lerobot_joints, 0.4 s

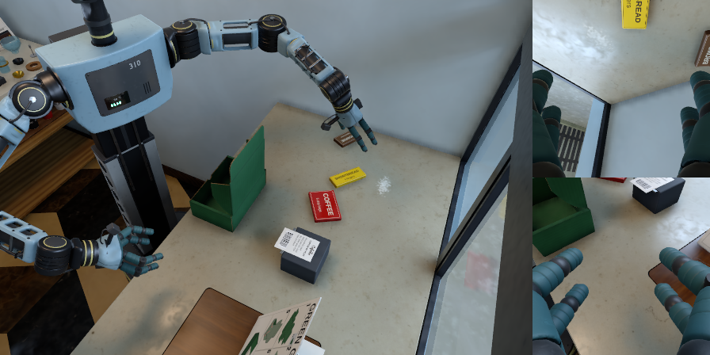R joints 30 67 -42 99 125 -53 16, 489 -195 193, 23 84 -50, 96 -26 0, 64, tips 19 -40 131, 19 40 131, -19 40 131, -19 -40 131. L joints 92 63 -99 76 64 -76 -1, 577 521 221, 24 42 -88, -93 34 -9, 112, tips 18 66 131, 19 -66 131, -19 -66 131, -19 66 131. Torso joints 818. Base. Camera 1074 -334 1024, -50 46 -73, 67 74 0
{"right_j1.pos": 29.8, "right_j2.pos": 66.7, "right_j3.pos": -42.2, "right_j4.pos": 99.3, "right_j5.pos": 125.3, "right_j6.pos": -52.7, "right_j7.pos": 15.8, "right_grip.pos": 57, "right_thumb_x.pos": 18.9, "right_thumb_y.pos": -40.0, "right_thumb_z.pos": 130.8, "right_index_x.pos": 18.6, "right_index_y.pos": 40.1, "right_index_z.pos": 131.2, "right_middle_x.pos": -18.6, "right_middle_y.pos": 39.9, "right_middle_z.pos": 131.2, "right_ring_x.pos": -18.6, "right_ring_y.pos": -39.9, "right_ring_z.pos": 131.3, "left_j1.pos": 92.1, "left_j2.pos": 62.9, "left_j3.pos": -98.6, "left_j4.pos": 75.6, "left_j5.pos": 64.4, "left_j6.pos": -75.9, "left_j7.pos": -1.2, "left_grip.pos": 100, "left_thumb_x.pos": 18.4, "left_thumb_y.pos": 66.4, "left_thumb_z.pos": 131.2, "left_index_x.pos": 18.6, "left_index_y.pos": -65.7, "left_index_z.pos": 130.8, "left_middle_x.pos": -18.6, "left_middle_y.pos": -66.4, "left_middle_z.pos": 131.2, "left_ring_x.pos": -18.6, "left_ring_y.pos": 66.1, "left_ring_z.pos": 131.1, "t1.pos": 817.9, "forward.pos": 0.0, "left.pos": 0.0, "turn_left.pos": 0.0}

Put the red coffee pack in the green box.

{"right_j1.pos": 29.8, "right_j2.pos": 66.7, "right_j3.pos": -42.2, "right_j4.pos": 99.3, "right_j5.pos": 125.3, "right_j6.pos": -52.7, "right_j7.pos": 15.8, "right_grip.pos": 57, "right_thumb_x.pos": 18.9, "right_thumb_y.pos": -40.3, "right_thumb_z.pos": 131.6, "right_index_x.pos": 18.6, "right_index_y.pos": 40.0, "right_index_z.pos": 131.3, "right_middle_x.pos": -18.6, "right_middle_y.pos": 40.6, "right_middle_z.pos": 130.6, "right_ring_x.pos": -18.6, "right_ring_y.pos": -39.9, "right_ring_z.pos": 131.5, "left_j1.pos": 85.8, "left_j2.pos": 57.8, "left_j3.pos": -92.9, "left_j4.pos": 67.8, "left_j5.pos": 77.1, "left_j6.pos": -74.3, "left_j7.pos": 17.1, "left_grip.pos": 100, "left_thumb_x.pos": 18.5, "left_thumb_y.pos": 66.3, "left_thumb_z.pos": 131.3, "left_index_x.pos": 18.6, "left_index_y.pos": -65.1, "left_index_z.pos": 131.0, "left_middle_x.pos": -18.6, "left_middle_y.pos": -66.3, "left_middle_z.pos": 131.2, "left_ring_x.pos": -18.6, "left_ring_y.pos": 66.4, "left_ring_z.pos": 131.4, "t1.pos": 817.9, "forward.pos": 0.1, "left.pos": -0.1, "turn_left.pos": 0.0}
